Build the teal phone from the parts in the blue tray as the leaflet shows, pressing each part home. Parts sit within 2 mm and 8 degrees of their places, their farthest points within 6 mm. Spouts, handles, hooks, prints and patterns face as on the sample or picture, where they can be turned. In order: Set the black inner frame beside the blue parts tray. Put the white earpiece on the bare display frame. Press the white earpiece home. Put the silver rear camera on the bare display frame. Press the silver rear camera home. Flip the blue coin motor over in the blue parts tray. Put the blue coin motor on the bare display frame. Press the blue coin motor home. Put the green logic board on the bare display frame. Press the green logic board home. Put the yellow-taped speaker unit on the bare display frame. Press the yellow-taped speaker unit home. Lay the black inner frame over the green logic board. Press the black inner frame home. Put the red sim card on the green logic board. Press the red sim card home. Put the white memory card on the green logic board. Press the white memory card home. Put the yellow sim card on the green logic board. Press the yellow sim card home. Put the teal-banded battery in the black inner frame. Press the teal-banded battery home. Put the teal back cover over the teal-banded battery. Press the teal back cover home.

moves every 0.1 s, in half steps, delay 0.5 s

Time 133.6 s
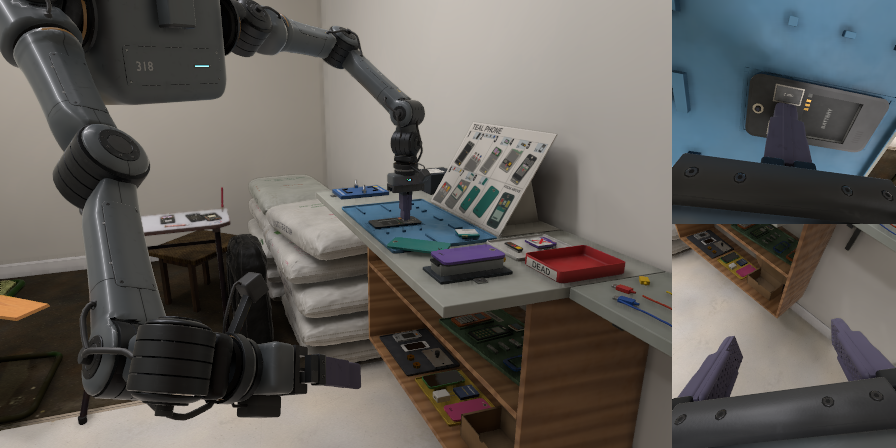C517 R495587380559552561580463454094e423524411 L549597590500600500404500472000e505476621

L492528500
L490530498
hold
L492528500
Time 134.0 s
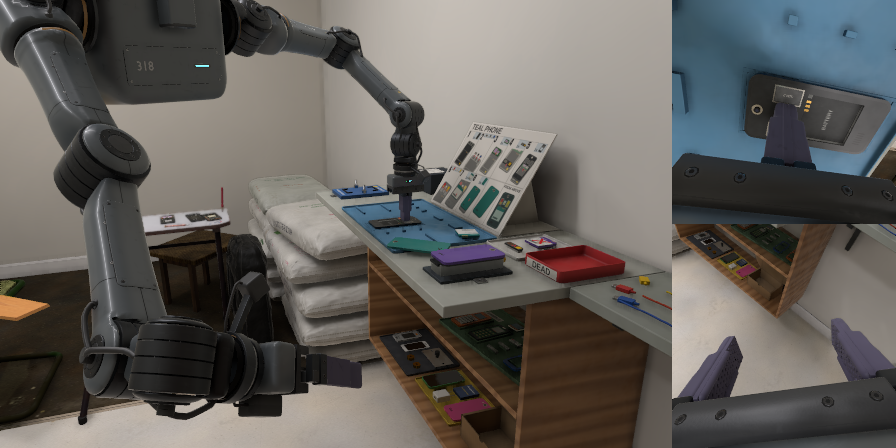C517 R495587380560552561580463454094e423524411 L549597590500600500404500472000e505476621

L494518500
L499508499
L499506499
hold
hold
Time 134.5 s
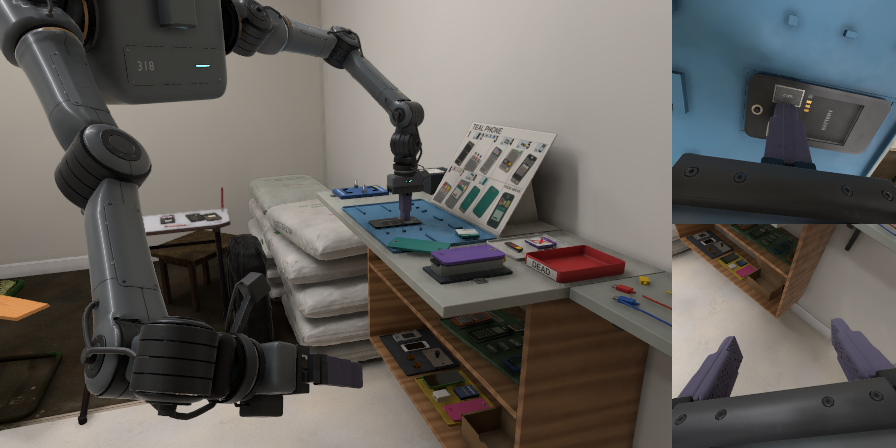C517 R495587381560552561580463454094e422524411 L549597590500600500404500472000e505477621

hold
L499498499500500500529
L498488504500502500500
L504474530500504500500
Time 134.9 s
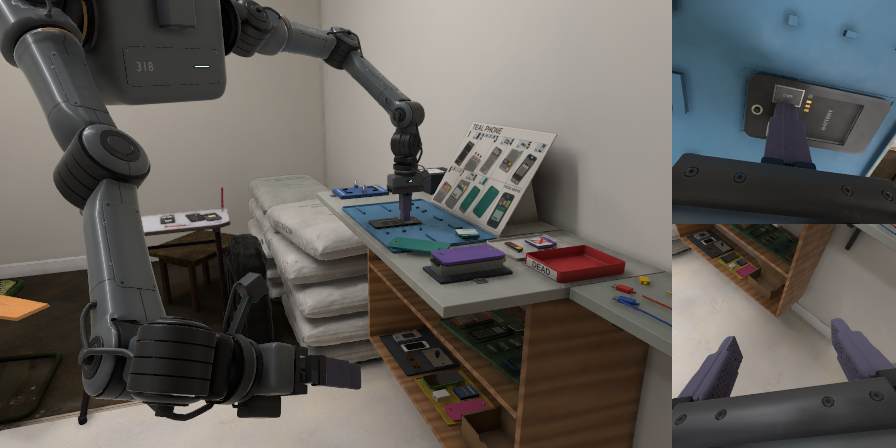C517 R495587380559552561580463454094e423524411 L549597590500600500404500472000e505477621

L509466558500506500500
L512470582500508500500
L512478594500510500500
L512486599500510500500
L513492601500510500500
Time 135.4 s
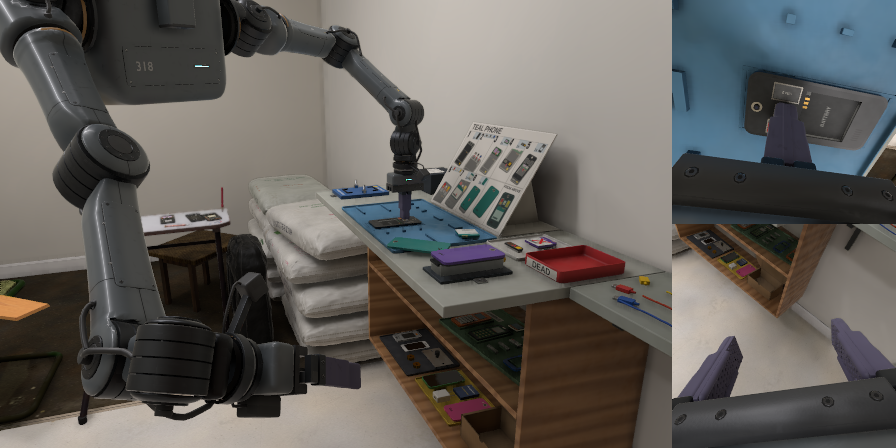C517 R495587380559553561580463454094e423524411 L549595590500600500404500474000e505476621

L512496599500510500500
L512498599500510500500
L512500602500512500500
L512504602500512500500
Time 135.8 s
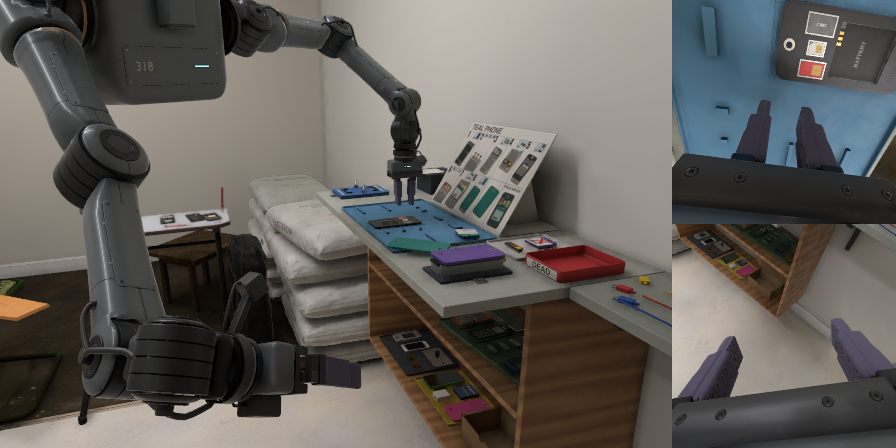C517 R495587380559552561580463454094e423524411 L551589609500600500402500480029e501468625

L512508599500510500500
L512512596500510500500
L511518587501508499500
L510522571501506499500
